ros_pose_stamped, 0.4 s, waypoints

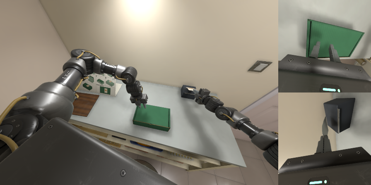R 791 -166 1017, 83 42 -36, -37 -6 -93, 0. L 489 172 989, 10 -26 -96, 19 -94 27, 30. Base. Camera 123 33 1573, 61 28 -74, 42 -91 0
right_pose: {position: {x: 0.7907, y: -0.1664, z: 1.0171}, orientation: {x: -0.678, y: 0.470, z: -0.269, w: 0.498}}
right_gripper: {position: 0.0002}
left_pose: {position: {x: 0.4891, y: 0.1720, z: 0.9887}, orientation: {x: 0.985, y: 0.100, z: 0.038, w: 0.135}}
left_gripper: {position: 0.0305}
base: {forward: 0.0000, left: 0.0000, turn_left: 0.000}

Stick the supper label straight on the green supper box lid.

right_pose: {position: {x: 0.6615, y: -0.0803, z: 1.0190}, orientation: {x: -0.682, y: 0.464, z: -0.265, w: 0.499}}
right_gripper: {position: 0.0000}
left_pose: {position: {x: 0.4886, y: 0.1721, z: 0.9888}, orientation: {x: 0.985, y: 0.100, z: 0.039, w: 0.135}}
base: {forward: 0.0001, left: 0.0000, turn_left: 0.000}
